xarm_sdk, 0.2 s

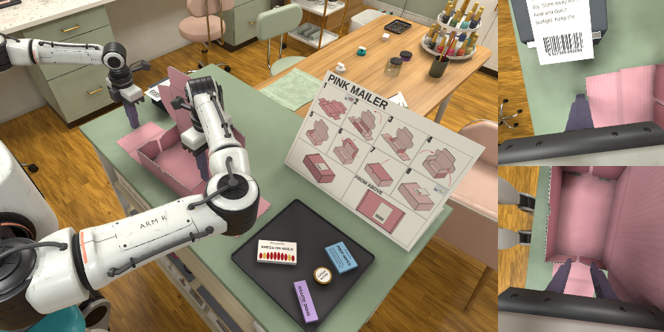R 511 -106 80, 1 0 -100, 100 -1 1, 47. L 526 295 12, 0 4 -100, 0 -100 -4, 0. Base. Camera 107 -594 776, 51 45 -74, 66 -75 0
right.set_servo_cartesian([510.9, -106.4, 80.1, 179.2, 0.0, 89.6])
right.set_gripper_position(310)
left.set_servo_cartesian([525.8, 295.3, 12.3, -177.7, 0.1, -0.2])
left.set_gripper_position(0)
base.move(0.0, 0.0, 0.0)

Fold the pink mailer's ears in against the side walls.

right.set_servo_cartesian([508.5, -105.7, 72.2, 180.1, 0.1, 89.9])
left.set_servo_cartesian([526.2, 285.7, 8.3, -177.8, 0.1, -0.2])
